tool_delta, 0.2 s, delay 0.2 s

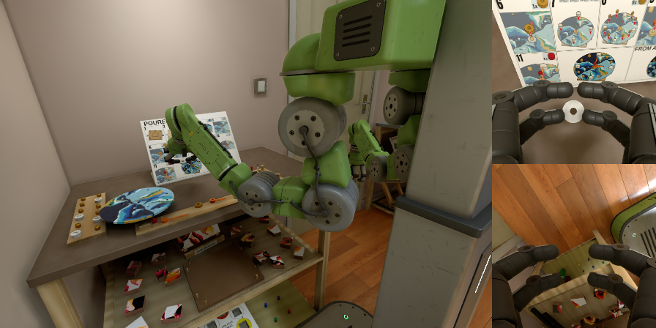R 507 478 1004, 0 100 0, 1 0 -100, 30, tips 18 -23 131, 18 23 131, -18 23 131, -18 -23 131. L -262 254 809, -29 67 68, 92 0 39, 3, tips 18 10 126, 18 -9 125, -18 -18 130, -18 17 130. Base. Camera 1211, -2 34 94, 100 5 0

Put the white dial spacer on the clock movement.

R500500500500500500500t500500500i500500500m500500500r500500500 L513528478499497501497t500496498i500506498m500517490r500482490 B500500500
